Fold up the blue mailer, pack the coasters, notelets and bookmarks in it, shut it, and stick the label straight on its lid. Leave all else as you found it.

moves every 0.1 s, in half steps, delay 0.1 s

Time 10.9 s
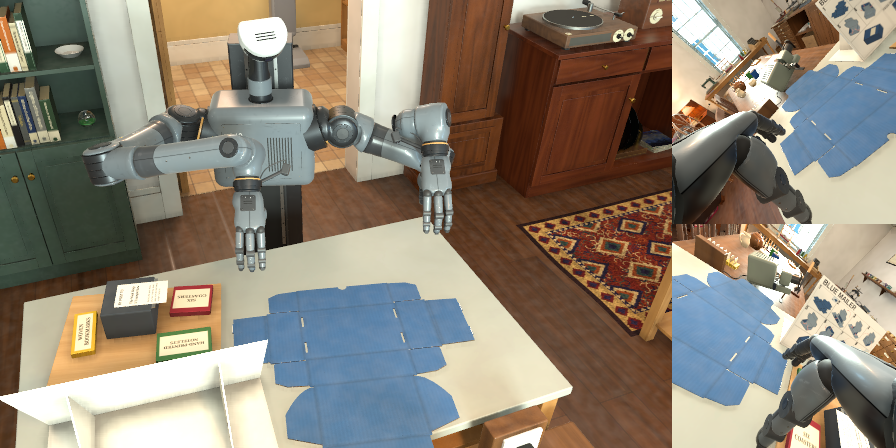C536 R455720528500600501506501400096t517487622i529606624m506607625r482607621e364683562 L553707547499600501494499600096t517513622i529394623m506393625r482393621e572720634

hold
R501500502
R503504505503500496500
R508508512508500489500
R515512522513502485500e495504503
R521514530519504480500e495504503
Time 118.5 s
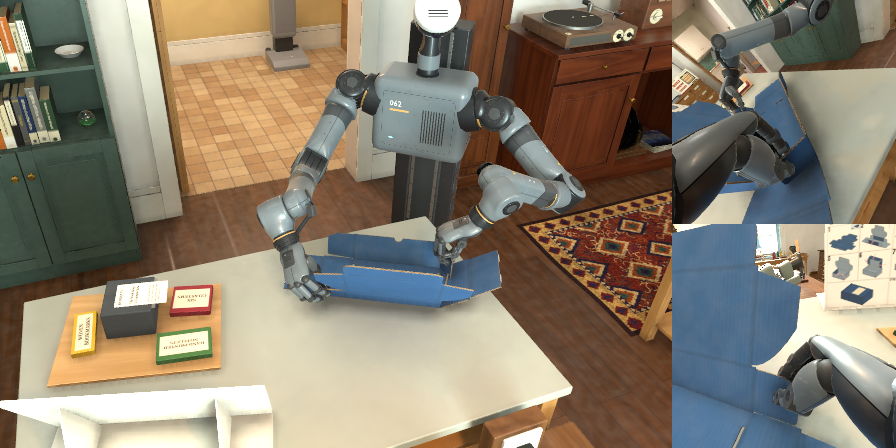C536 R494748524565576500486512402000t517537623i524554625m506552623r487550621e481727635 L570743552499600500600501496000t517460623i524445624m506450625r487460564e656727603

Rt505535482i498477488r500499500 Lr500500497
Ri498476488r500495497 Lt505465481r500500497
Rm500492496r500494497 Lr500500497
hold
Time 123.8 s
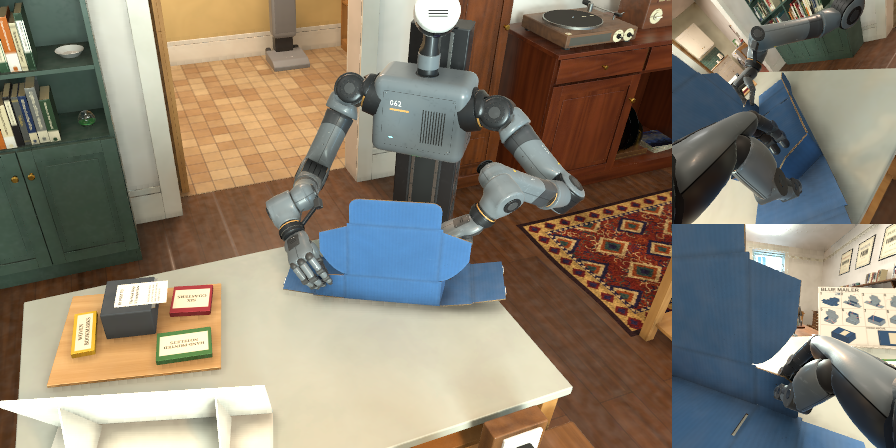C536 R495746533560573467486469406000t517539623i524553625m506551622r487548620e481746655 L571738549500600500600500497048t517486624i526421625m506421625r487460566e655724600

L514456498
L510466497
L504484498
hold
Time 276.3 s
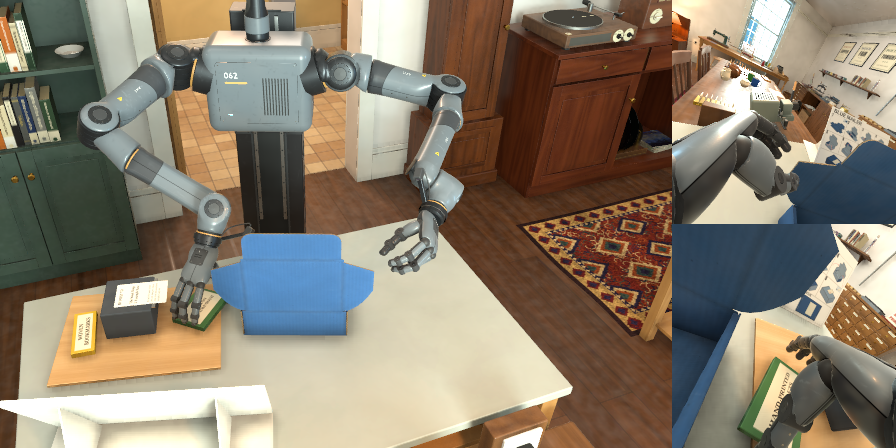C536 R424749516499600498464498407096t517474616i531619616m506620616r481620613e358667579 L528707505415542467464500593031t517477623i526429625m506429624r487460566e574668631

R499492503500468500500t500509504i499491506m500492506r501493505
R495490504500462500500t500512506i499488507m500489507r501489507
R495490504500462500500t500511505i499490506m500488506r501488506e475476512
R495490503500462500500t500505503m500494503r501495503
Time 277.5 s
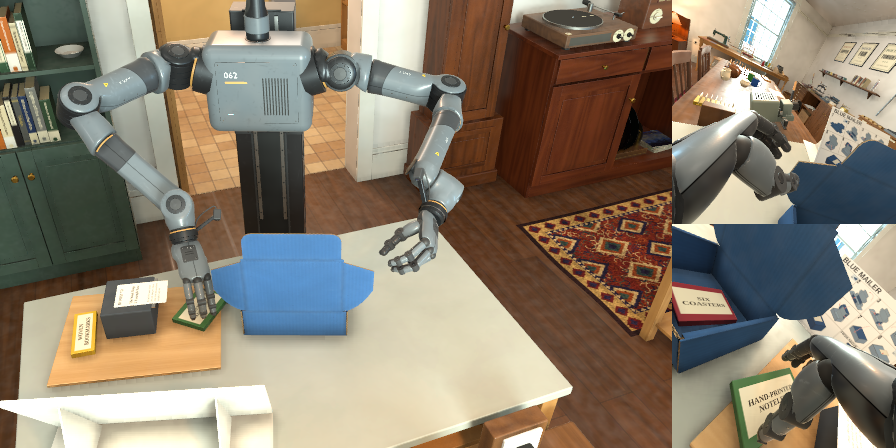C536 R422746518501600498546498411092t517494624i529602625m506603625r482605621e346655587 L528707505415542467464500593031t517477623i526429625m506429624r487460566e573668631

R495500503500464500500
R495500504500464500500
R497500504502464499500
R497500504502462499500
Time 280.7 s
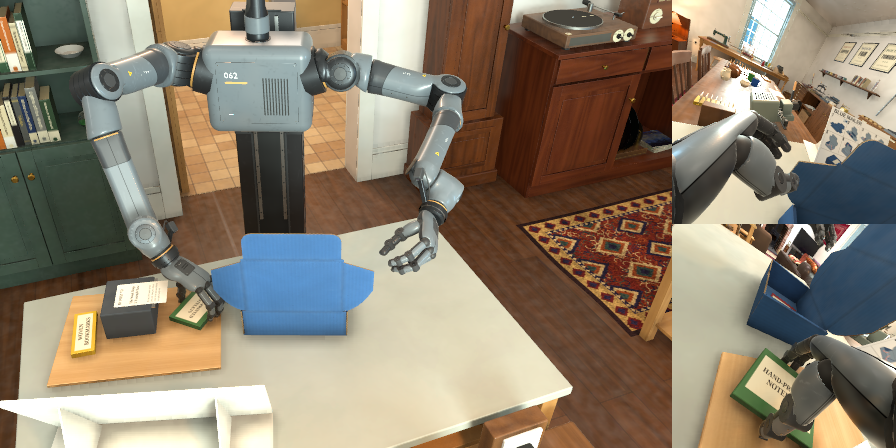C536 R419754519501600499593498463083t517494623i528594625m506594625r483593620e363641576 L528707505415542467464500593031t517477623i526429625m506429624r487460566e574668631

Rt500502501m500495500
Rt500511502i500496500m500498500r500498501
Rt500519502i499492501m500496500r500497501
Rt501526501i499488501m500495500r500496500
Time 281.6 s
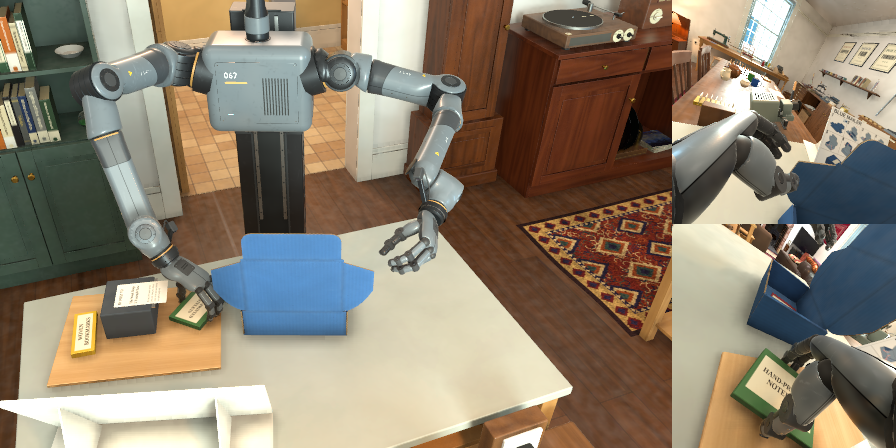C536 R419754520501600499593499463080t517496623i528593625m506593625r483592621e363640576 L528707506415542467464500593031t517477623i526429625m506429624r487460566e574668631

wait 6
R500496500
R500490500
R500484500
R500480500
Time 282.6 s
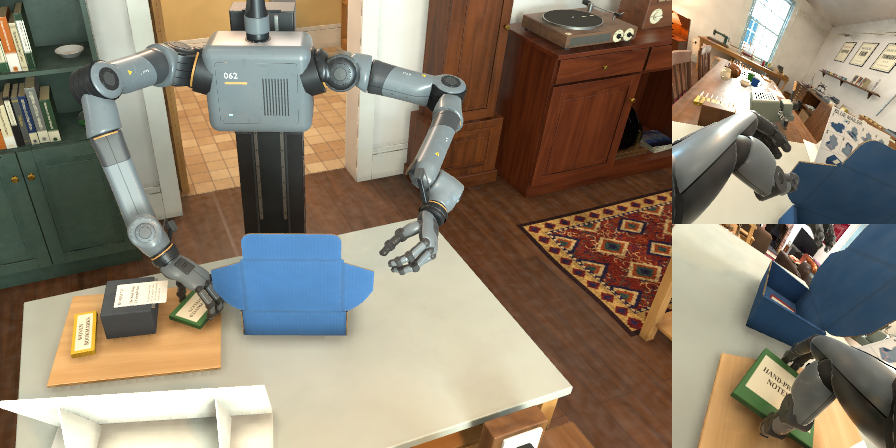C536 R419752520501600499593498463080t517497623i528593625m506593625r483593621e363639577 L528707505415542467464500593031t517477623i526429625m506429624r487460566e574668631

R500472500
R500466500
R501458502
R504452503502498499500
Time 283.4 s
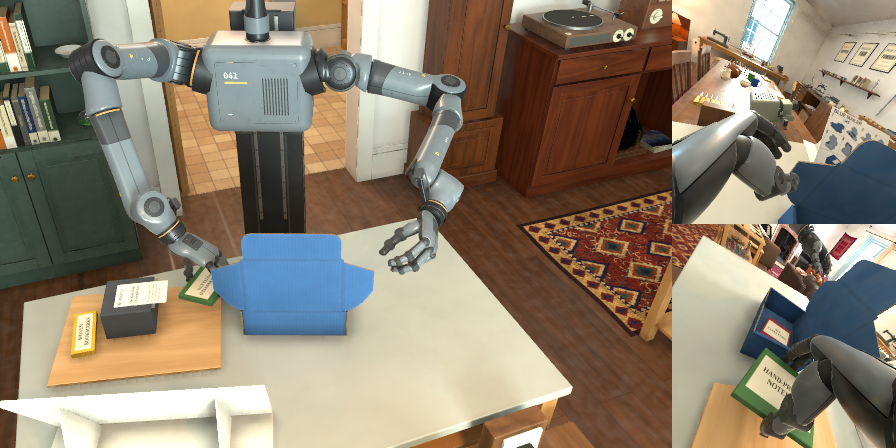C536 R430736523502600499597498476080t517497623i528593625m506593625r483593621e367628578 L528707505415542467464500593031t517477623i526429625m506429624r487460566e574668631

R592472516500480500500
R594472515500480500500
R595474512500480500500
R595480508500480500500
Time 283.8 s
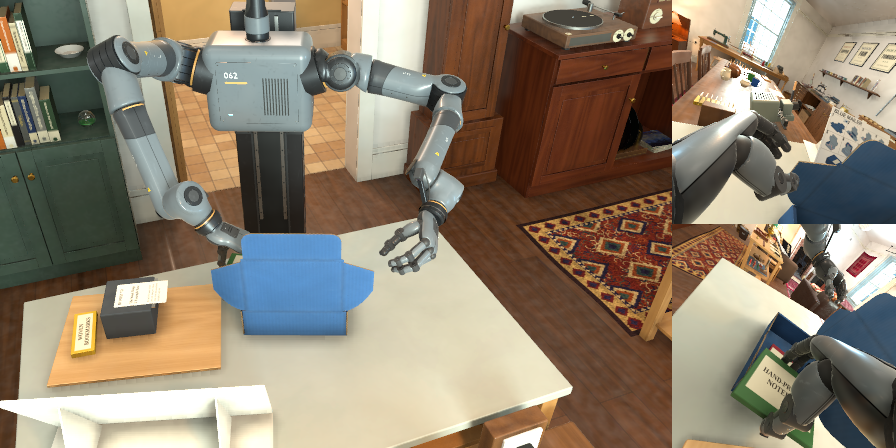C536 R451730526502600500600498491080t517497623i528593625m506593625r483593621e381625575 L528707505415542467464500593031t517477623i526429625m506429624r487460566e574668631

R596484501500484500500
R594488493499488498500
R582504476499494498500e555544485
R565522464e540570481
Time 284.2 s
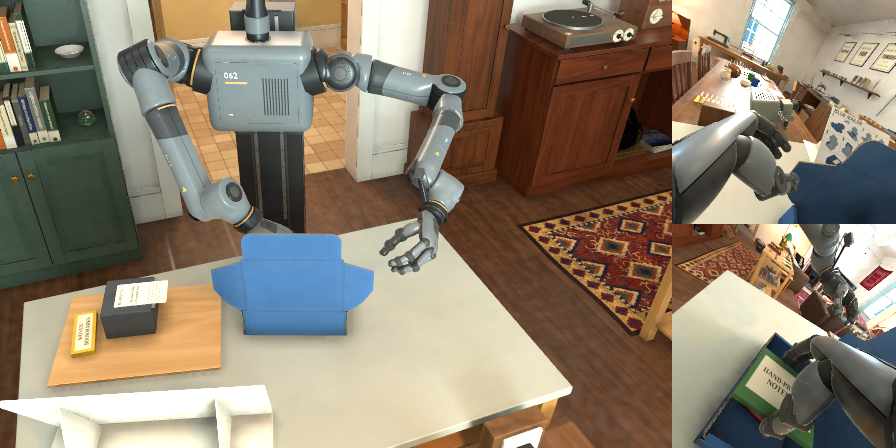C536 R471728523502600500600498501080t517497623i528593625m506593625r483593621e396630572 L529707505415542467464500593031t517477623i526429625m506429624r487460566e574668631

R534520475e521550488
R509506491t500522501i499489501m500493500e503516496
hold
hold
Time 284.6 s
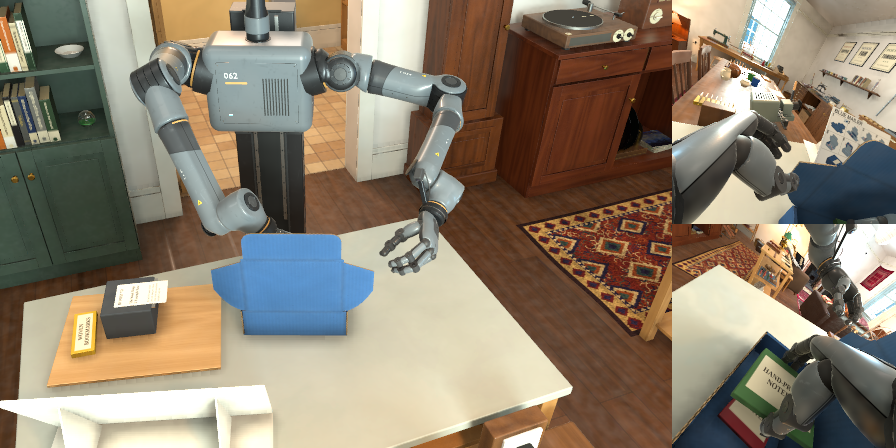C536 R476731520502600500600498500080t517497623i528593625m506593625r483593621e399636571 L528707505415542467464500593031t517477623i526429625m506429624r487460566e574668631

hold
R499500498
R497516495
R497540490e497544493
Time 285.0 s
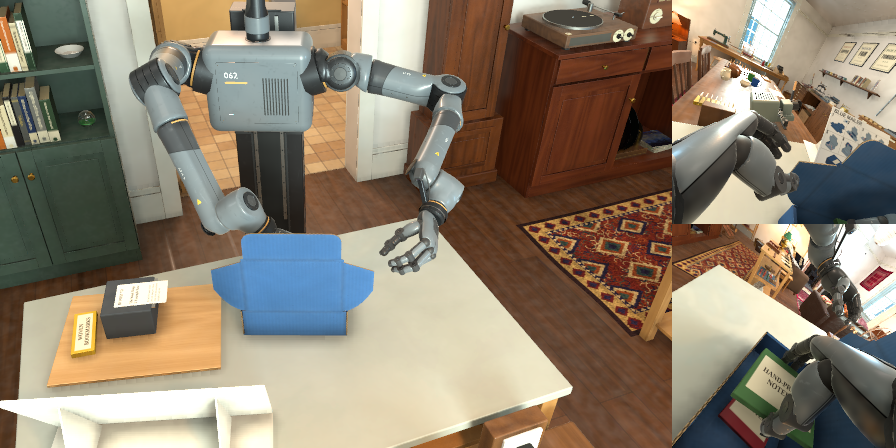C536 R476734520502600500600498500080t517497623i528593625m506593625r483593621e399637571 L528707505415542467464500593031t517477623i526429625m506429624r487460566e574668631

R498558492e502560490
R499564494e505556496
R499560498500502500500
R500548500
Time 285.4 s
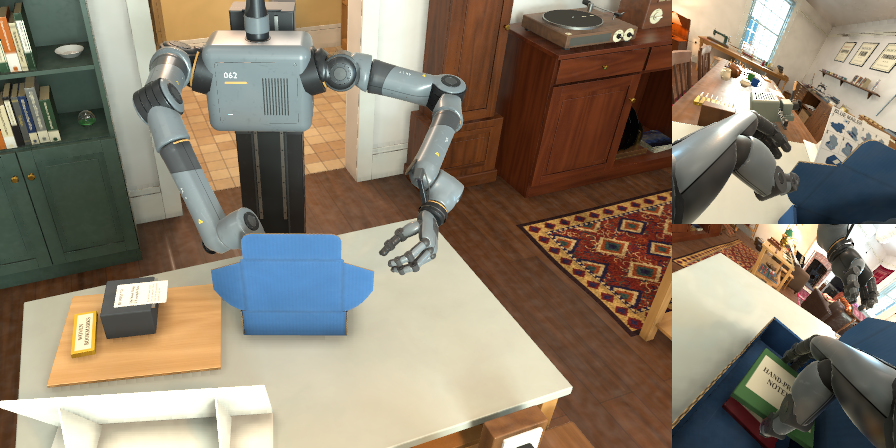C536 R476746518502600500600498500080t517497623i528593625m506593625r483593621e400650569 L528707505415542467464500593031t517477623i526429625m506429624r487460566e574668631

R500536500
R500528500
R498518501
hold
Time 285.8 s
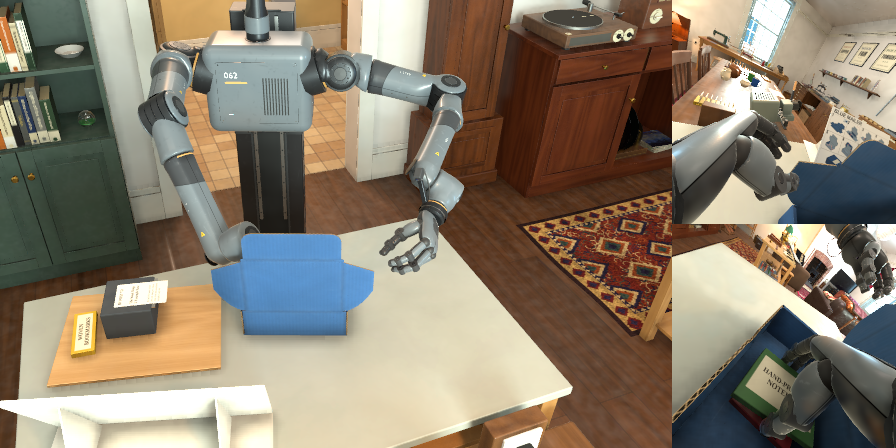C536 R476752518502600500600498499080t517497623i528593625m506593625r483593621e401655569 L528707505415542467464500593031t517477623i526429625m506429624r487460566e574668631

R500500500
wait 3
Rt501516502i500492501m500495500r500497500
R500498500t500505501i500497500m500498500r500499500
Rt500499500i500501500m500501500r500501500
R500496500t500499500m500502500
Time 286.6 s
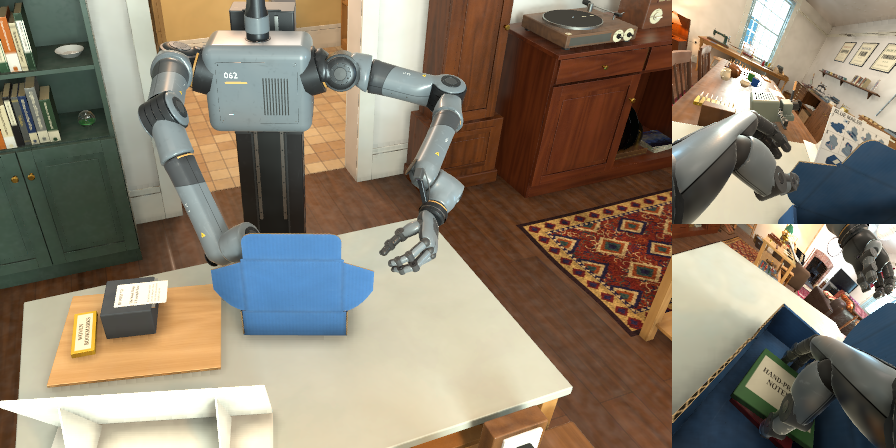C536 R476752518502600500600498499082t516495623i528594625m506594625r483593621e401655569 L528707505415542467464500593031t517477623i526429625m506429624r487460566e574668631

R500494500t500499500i500502500m500502500r500502500
R500490500t500498500i500502500m500503500r500503500
R498480501t500496500i501506500m500507500r499507500
R498464501t500496500i501506500m500508500r499508500
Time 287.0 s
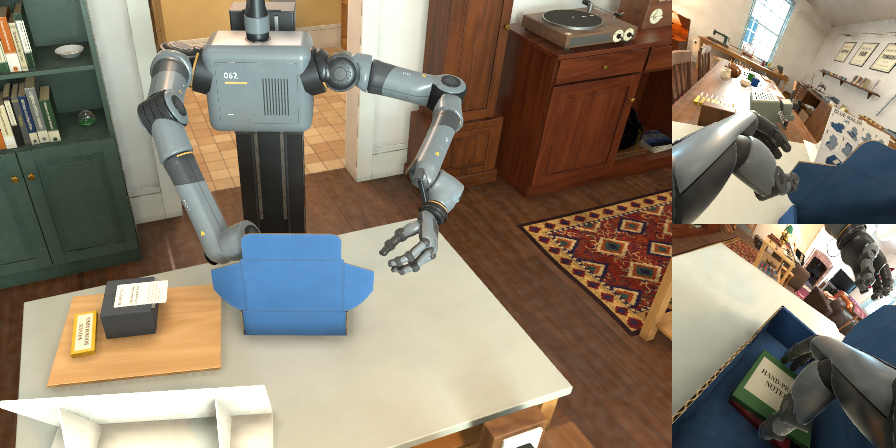C536 R476749518502600500600498499089t516492623i528598625m506598625r483597621e400653569 L528707505415542467464500593031t517477623i526429625m506429624r487460566e574668631

R500450500
R501440502i500502500
R501436502
R502438504
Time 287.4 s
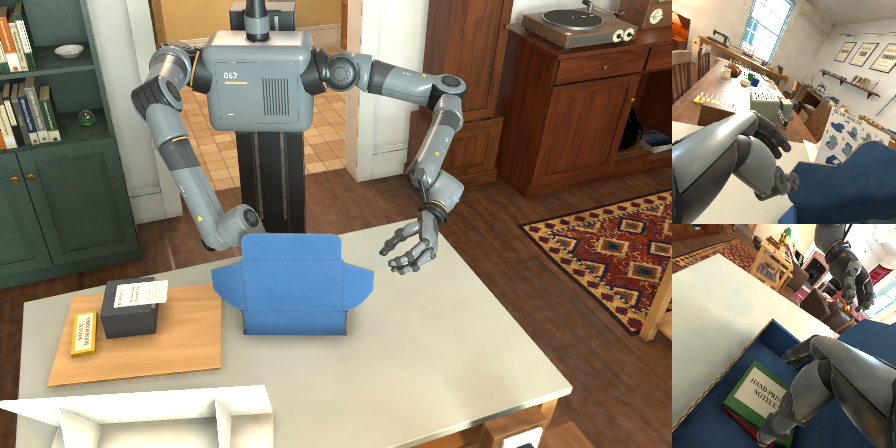C536 R476737518502600500600498499096t516490623i529601625m506603625r482603621e398643570 L528707505415542467464500593031t517477623i526429625m506429624r487460566e574668631

R505456511500512500500
R509474518500526500500
R509486524502534499500
R508492525502536499500
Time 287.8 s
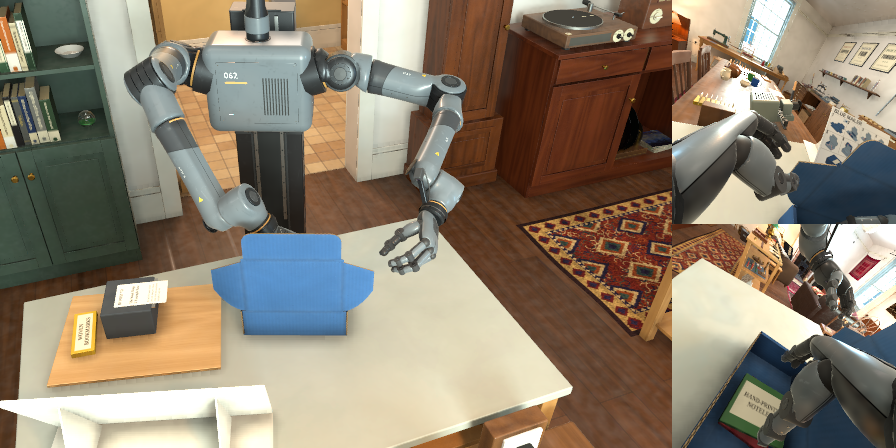C536 R477730522502600500598497482096t516490623i529601625m506604625r482603621e395634571 L528707505415542468464500593031t517477623i526429625m506429624r487460566e574668631

R506498526500534500500
R506498526500536500500
R504498527500536500500
R502498528500536500500
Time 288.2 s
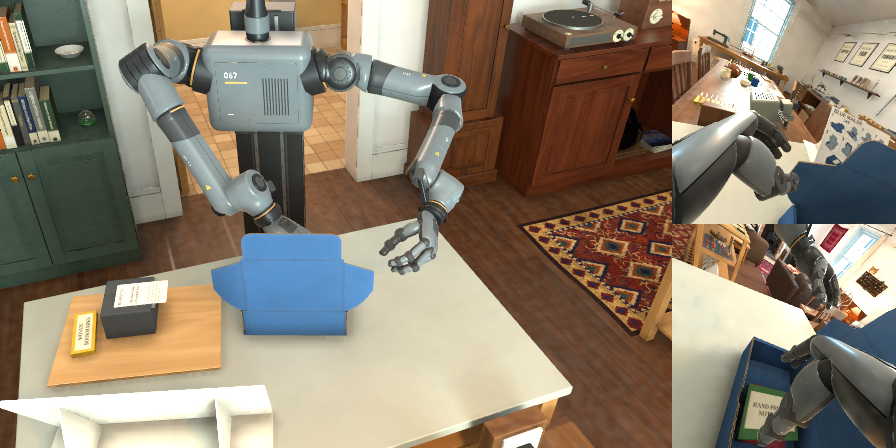C536 R478730528502600499588498453096t516490623i529601625m506604625r482603621e394627573 L528707505415542468464500593031t517477623i526429625m506429624r487460566e574668631

R500498527500536500500
R495498527500534500500
R490500525500534500500
R485500520500536500500e510476511
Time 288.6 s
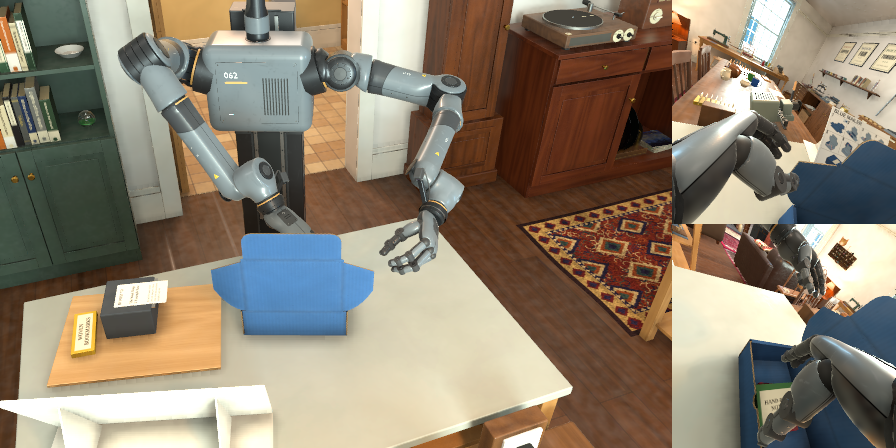C536 R477729533502600499574498433096t516490623i529601625m506604625r482603621e394623575 L528707505415542467464500593031t517477623i526429625m506429624r487460566e574668631

R479500517500536500500
R476500516500534500500
R470500512501534502500
R464500508501536502500
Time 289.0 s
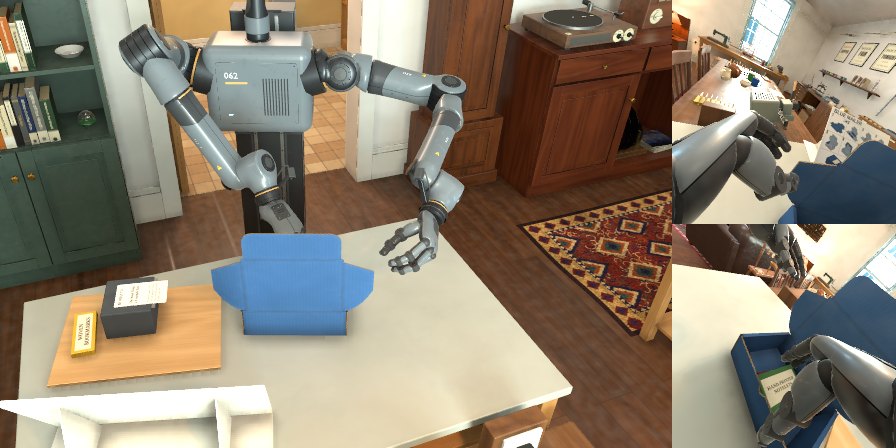C536 R472729537501600498553498415096t516490623i529601625m506604625r482603621e395619577 L528707505415542467464500593031t517477623i526429625m506429624r487460566e574668631

R460500504500536500500
R455500499500536500500
R449498496500536500500e475502499
R445498491500536500500e466504498
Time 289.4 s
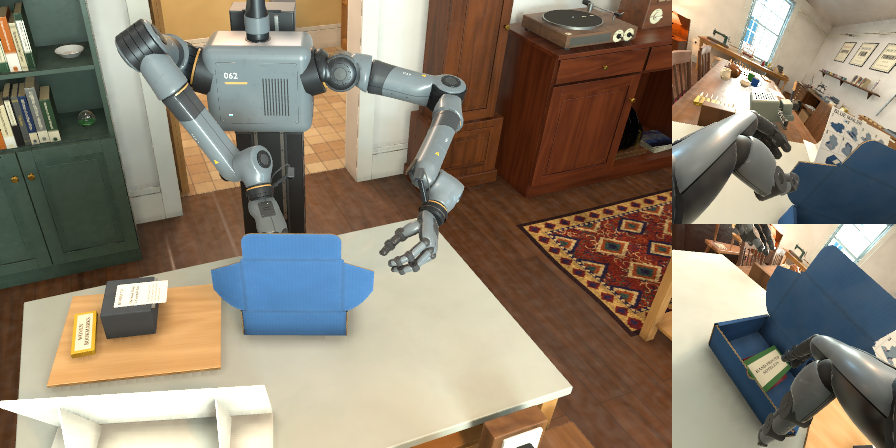C536 R462729536501600498527497404096t516490623i529601625m506604625r482603621e391618577 L528707505415542467464500593031t517477623i526429625m506429624r487460566e574668631

R438500485500536500500e459512497
R433500481501534502500e455512499
R429500476501534502500e456510501
R424498472500536500500e451516504
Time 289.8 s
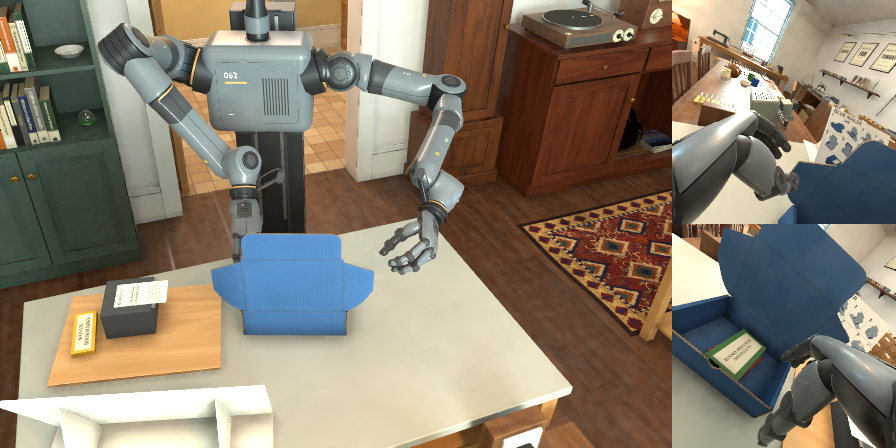C536 R447729532500600498501498400096t516490623i529601625m506604625r482603621e381620577 L528707505415542467464500593031t517477623i526429625m506429624r487460566e574668631

R419498470500536500500e447518505
R417498465500536500500e444524507
R412498460500536500500e449520509
R409498459500536500500e461508512
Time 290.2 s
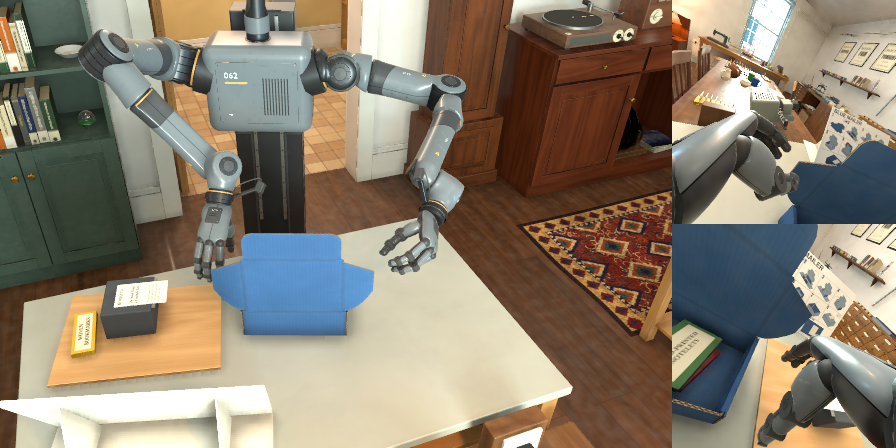C536 R428728525500600498473498404096t516490623i529601625m506604625r482603621e369624579 L528707505415542467464500593031t517477623i526429625m506429624r487460566e574668631

R410498455500536500500e459516511
R409498453501536502500e458524509
R408498451501536502500e469518508
R410498450500534500500e481510507
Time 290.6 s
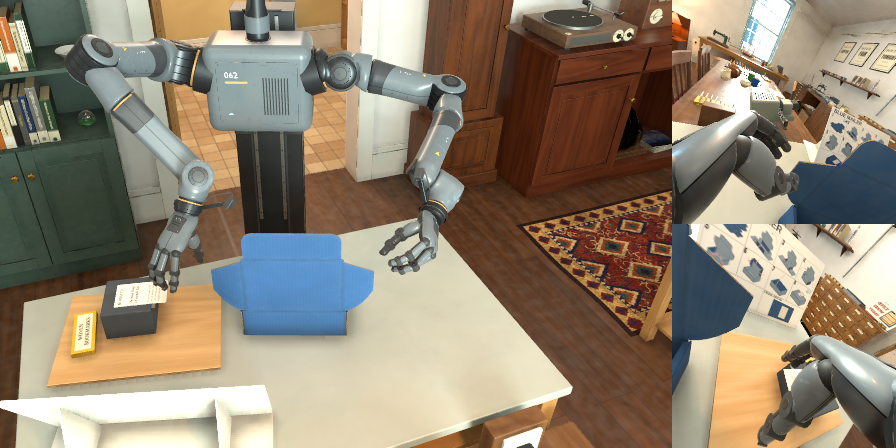C536 R408728515499600499447498415096t516490623i529601625m506604625r482603621e361628581 L528707505415542467464500593031t517477623i526429625m506429624r487460566e574668631

R410500450498534501500e488508503
R410500450498536501500e493512499
R413500448500536500500e500514496
R416500449500536500500
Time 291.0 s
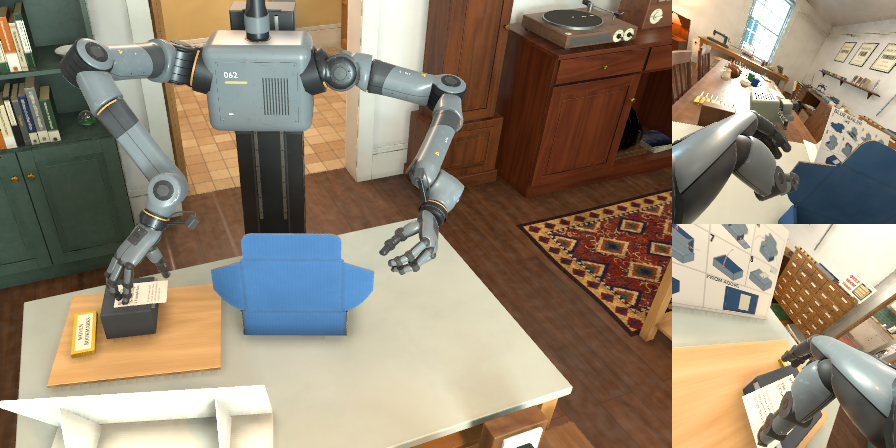C536 R388728503499600499426498432096t516490623i529601625m506604625r482603621e359630581 L528707505415542467464500593031t517477623i526429625m506429624r487460566e574668631

R419504452500536500500
R427504455498536501500
R436506459499536503500
R442508461501534502500
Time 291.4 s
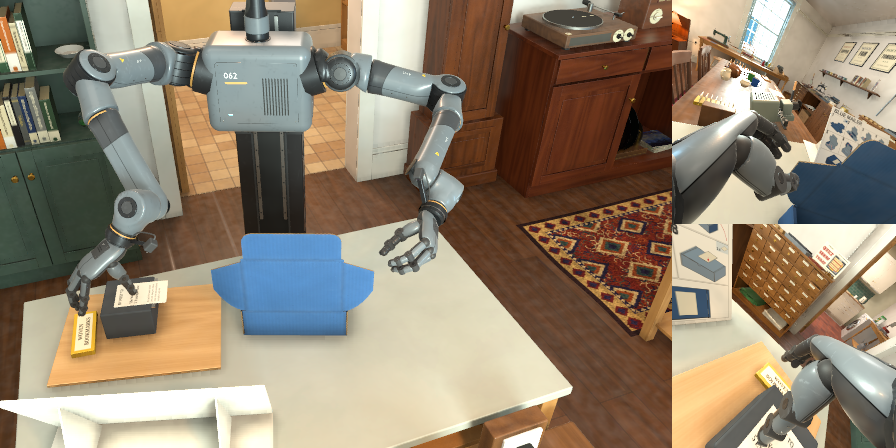C536 R372729493498600499410498455096t516490623i529601625m506604625r482603621e361637578 L528707505415542467464500593031t517477623i526429625m506429624r487460566e574668631

R446514466500532500500e530534479
R455520471498528501500
R473514484498516501500
R491504495
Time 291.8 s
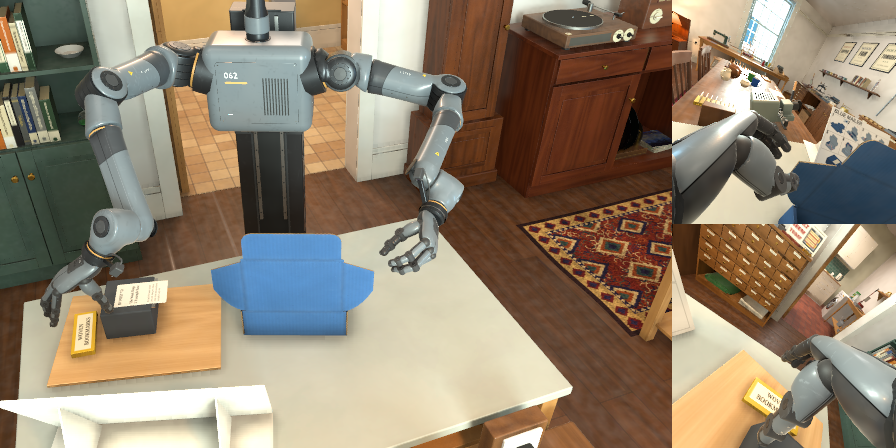C536 R362733487499600500404499474096t516490623i529601625m506604625r482603621e367644574 L528707505415542467464500593031t517477623i526429625m506429624r487460566e574668631

hold
hold
R497520495t501506501i500499500m500498500r500496500
R494540487t501511501i499493500m500492500r501491500
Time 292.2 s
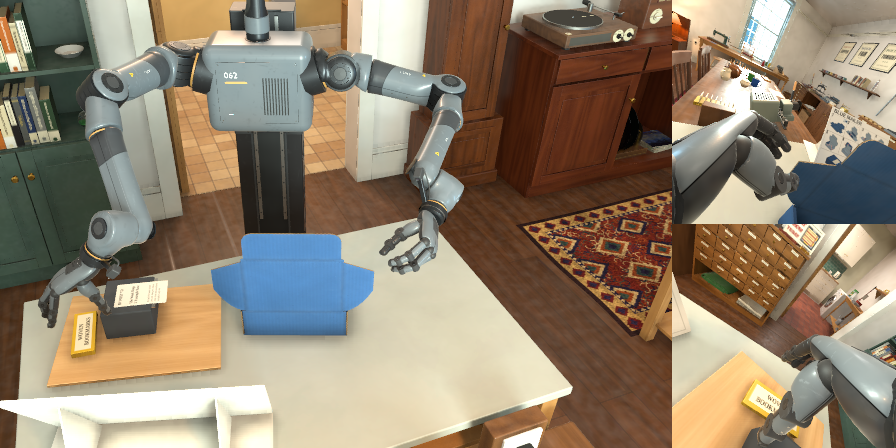C536 R362734487498600499404498474094t516491623i528600625m506603625r482602621e367646574 L528707506415542467464500593031t517477623i526429625m506429624r487460566e574668631

R492548488t500514501i499491500m500489500r501487500
R492546493500498500500i499493499m500489500r501494500
R494546501t500503500i500495499m500495500r501494500
R496542506t500502500i500499500m500495500
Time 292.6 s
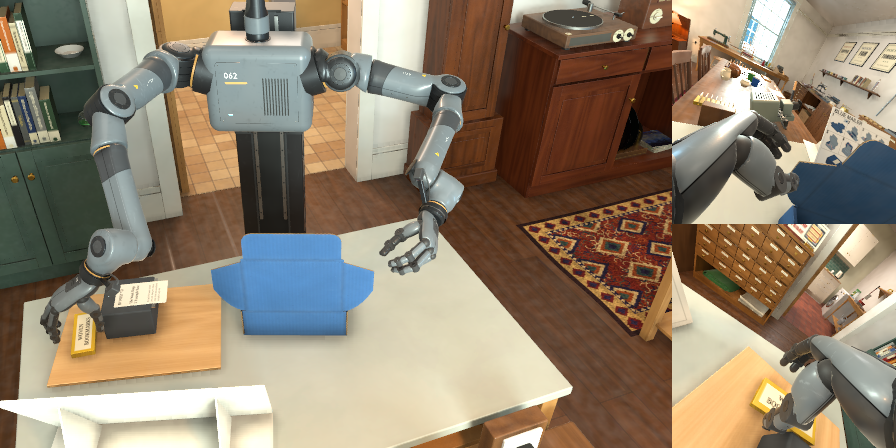C536 R360746486499600500404499473070t517504624i527590625m506591625r484590621e370654573 L528707505415542467464500593031t517477623i526429625m506429624r487460566e574668631

R499540507t500499500i500502500m500500499
R498536505t500505500i500500499m500499500
R498530505t500500499i500500499m500499500e508514498
R499524503t500501499i500497499
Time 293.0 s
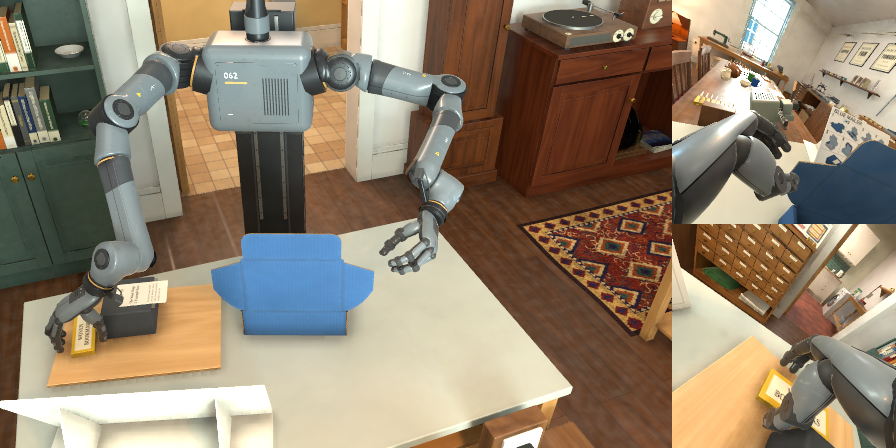C536 R360753487499600500404498473067t517506624i528590624m506590625r484589621e371659573 L528707505415542467464500593031t517477623i526429625m506429624r487460566e574668631

R498514501t500506500i500496501m500496500
Rt500499500i500498500m500499500
hold
Ri500501500
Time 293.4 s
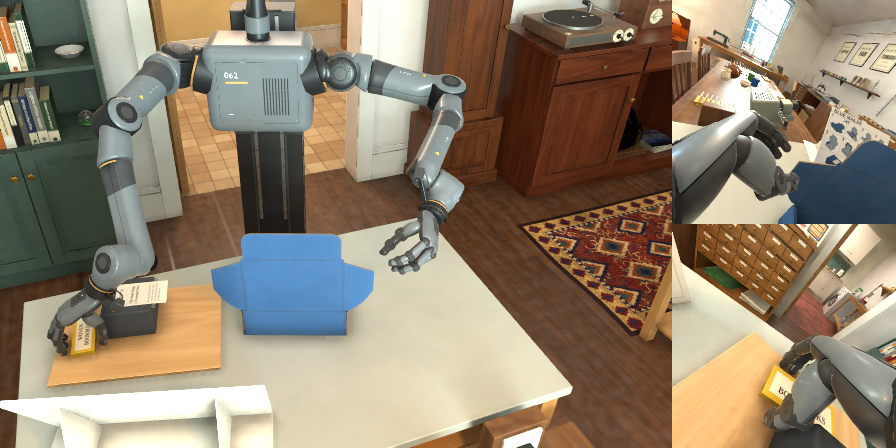C536 R360754487499600499404499473065t517506623i527587625m506588625r484588621e372660573 L528707506415542467464500593031t517477623i526429625m506429624r487460566e574668631

R500502500
R503500501
R503498501
hold
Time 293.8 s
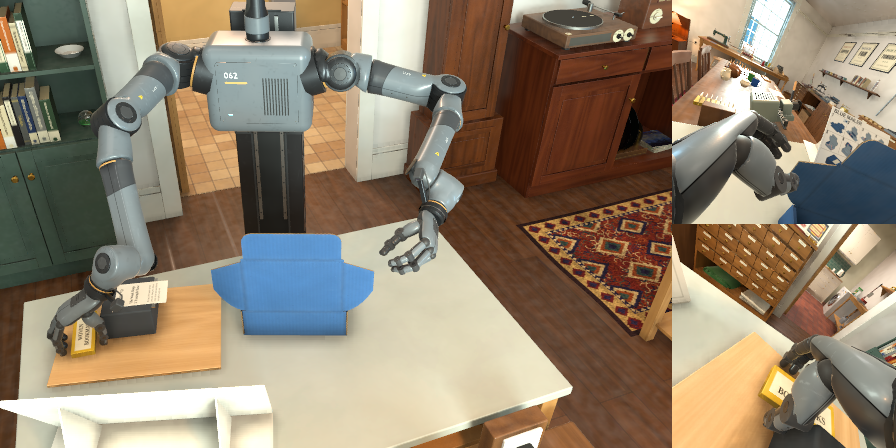C536 R360754487499600500404499473066t517505623i527588625m506588625r484588621e372660573 L528707505415542467464500593031t517477623i526429625m506429624r487460566e574668631

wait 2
R500498500
hold
R498498501
R498498501
hold
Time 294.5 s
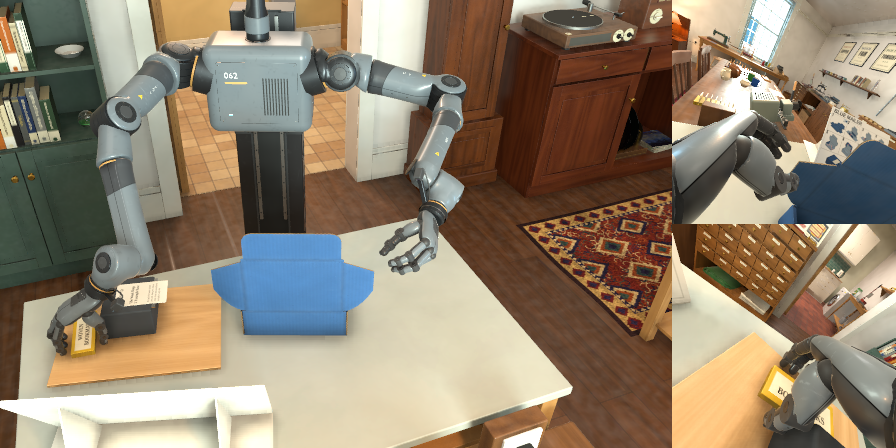C536 R360754487498600499404498473066t517505623i527588625m506588625r484588621e371660573 L528707505415542467464500593031t517477623i526429625m506429624r487460566e574668631

hold
Rt500506500i500496500m500495500r500495500
hold
Ri500496500m500495500r500495500
Rt500505500i500496500m500495500r500495500
Rt500504500i500496500m500495500r500495500
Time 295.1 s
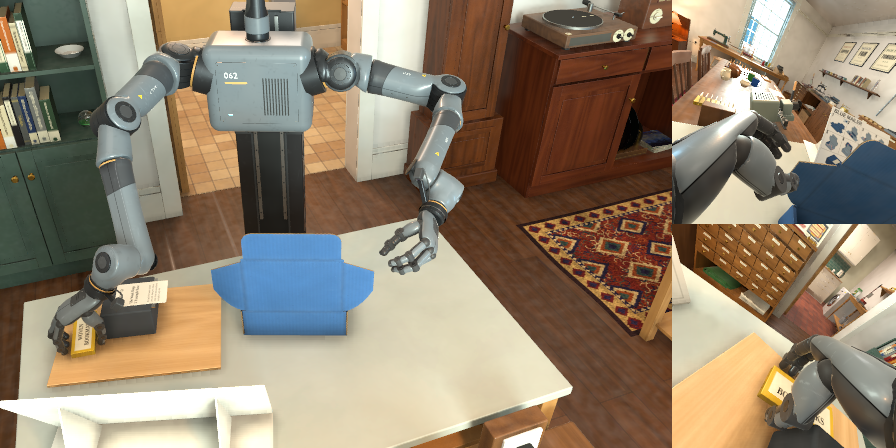C536 R360754487498600499404498473056t517511623i527584625m506583625r484583621e371660573 L528707505415542467464500593031t517477623i526429625m506429624r487460566e574668631

Rt500504500i500495500m500495500r500495500
Rt500504500i500495500m500495500r500495500
Rt500504500i500495500m500495500r500495500
Rt500499500i499495500m500501500r500495500
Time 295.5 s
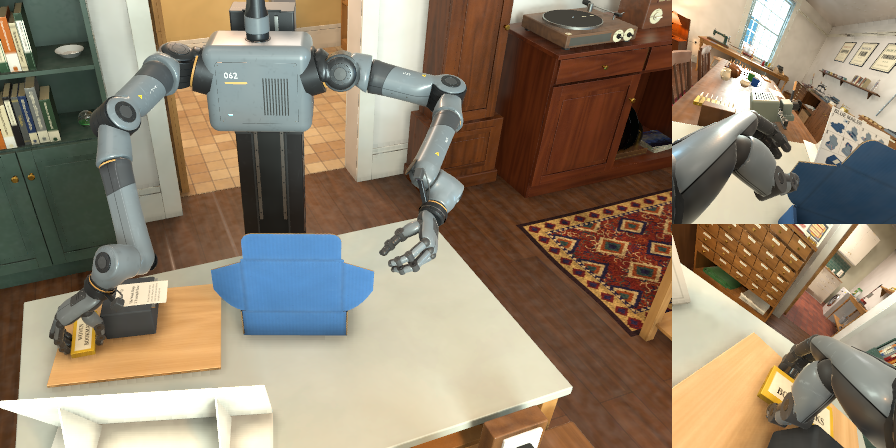C536 R360754487498600499404498473048t517514623i526579625m506578625r485577621e371660573 L528707505415542467464500593031t517477623i526429625m506429624r487460566e574668631

Rt500504500i500498500m500499500r500500501
Rt501514499i500494499m500497499r500499500
Rt501524496i499490498m500493498r500498499
Rt501525495i499488498m500493498r500496499
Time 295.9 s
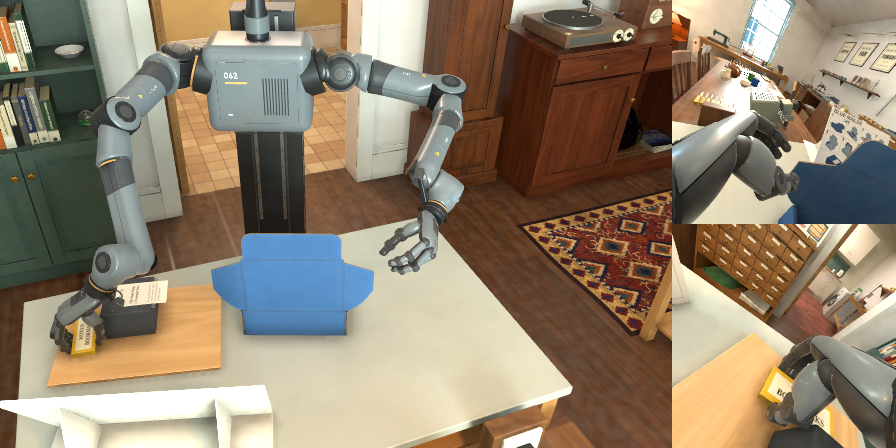C536 R360754487498600500404498473045t517515624i526577625m506577625r485576621e371660573 L528707505415542467464500593031t517477623i526429625m506429624r487460566e574668631

Rt501525495i499486497m500491498
Rt502524495
hold
hold
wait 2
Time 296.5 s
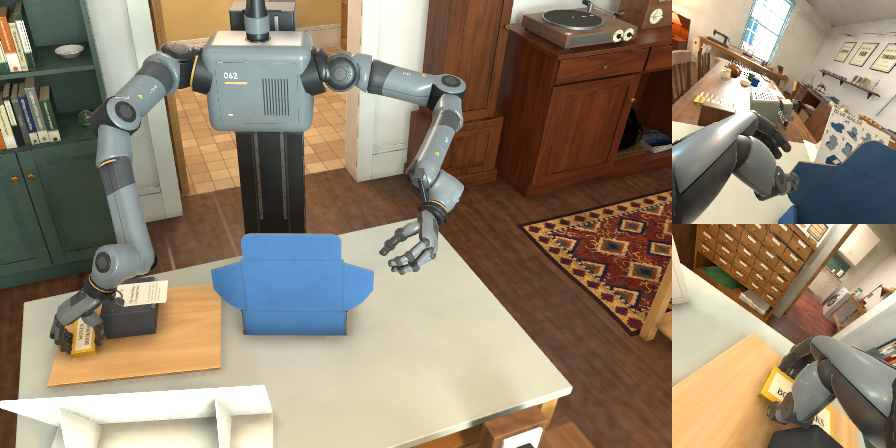C536 R360754487498600499404498473044t517516624i526576625m506576624r485576621e371660573 L528707505415542467464500593031t517477623i526429625m506429624r487460566e574668631

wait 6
R500502500
hold
hold
R500494500
R500486500
R500482500
R501480502
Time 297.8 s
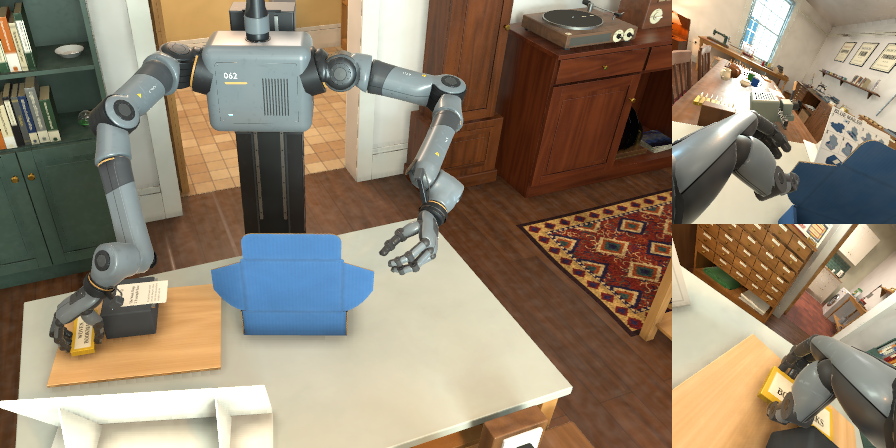C536 R360751487498600500404498473044t517516624i526576624m506576624r485576621e371658573 L528707505415542467464500593031t517477623i526429625m506429624r487460566e574668631

R501472502
R500462500
R500456500
R499448503e491456504
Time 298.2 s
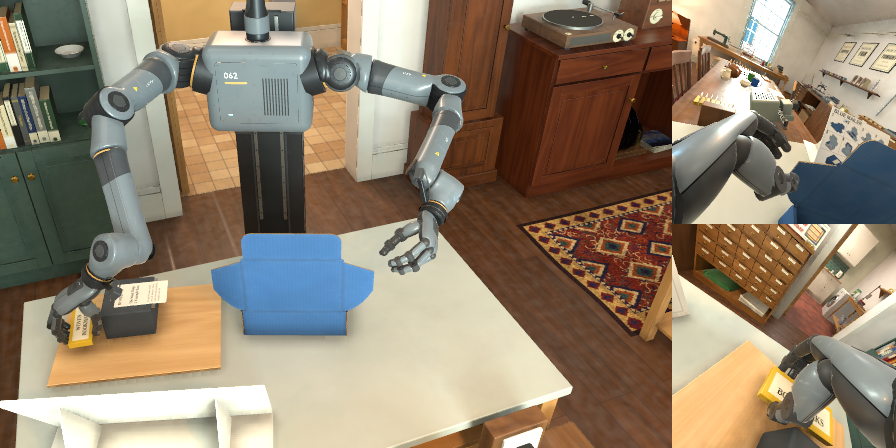C536 R360744487498600499404498473044t517516624i526576624m506576624r485576621e368652573 L528707505415542467464500593031t517477623i526429625m506429624r487460566e574668631

R492430515
R485410529
R482404542
R486406549
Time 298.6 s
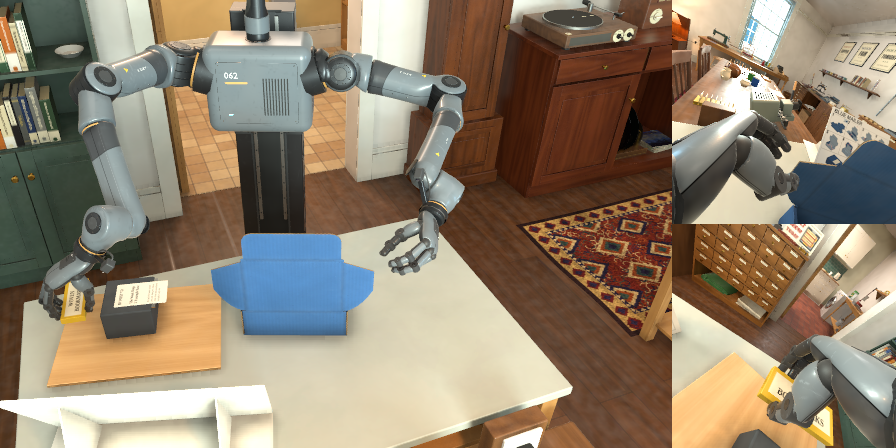C536 R358726492498600499404498473044t517516624i526576624m506576624r485576621e359637579 L528707505415542468464500593031t517477623i526429625m506429624r487460566e573668631

R501410553e462430545
R516414557
R532426553501490502500
R546438549501480502500
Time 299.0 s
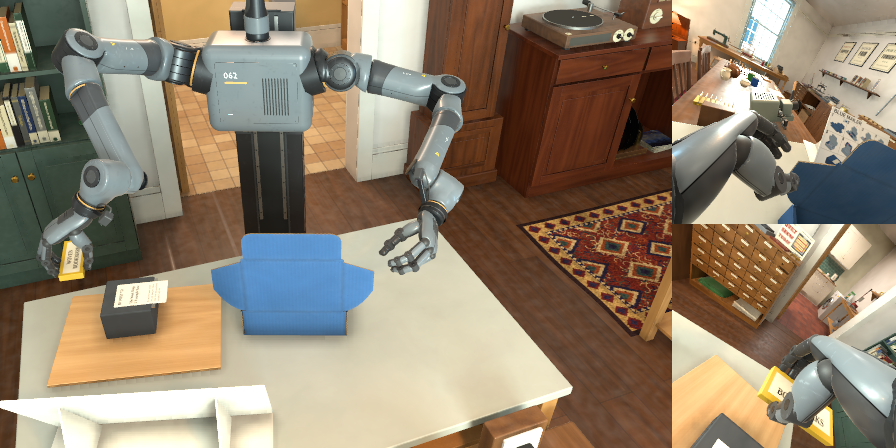C536 R361707504498600498405497470044t517516624i526576624m506576624r485576621e351623590 L528707505415542468464500593031t517477623i526429625m506429624r487460566e573668631

R558452543502472499500
R569464538502466499500
R581476535503464501500e498476519
R592484531503462501500e508478507
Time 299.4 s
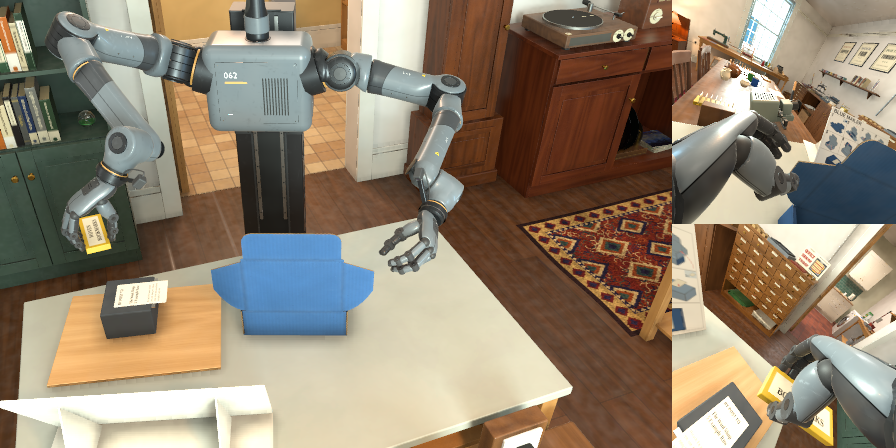C536 R375699513498600498415498448044t517516624i526576624m506576624r485576621e348618596 L528707505415542468464500593031t517477623i526429625m506429624r487460566e574668631

R601494527500464500500e515486495
R603502522500468500500e524490484
R603508520502470499500e533494476
R603512515502472499500e539496470
